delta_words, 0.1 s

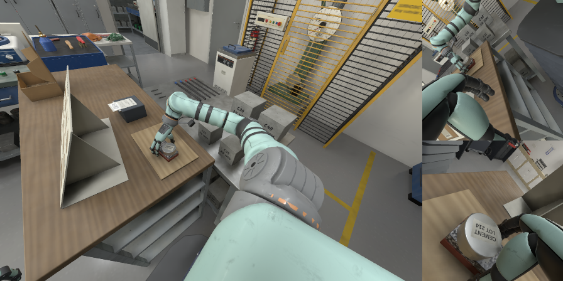R -150 482 398, 0 100 0, -64 0 -77, 71, tips 13 -2 104, 18 82 105, 3 81 105. L -315 368 -46, 0 100 -1, -55 -1 -84, 71, tips 12 2 104, 18 -81 105, 3 -81 105. Base. Head -55 42. Camera 1370, 7 72 69, 99 -10 0

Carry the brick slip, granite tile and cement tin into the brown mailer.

R down 6 tipaway 0t500500500i500500500m500500500 L right 0t500500500i500500500m500500500 B500500500
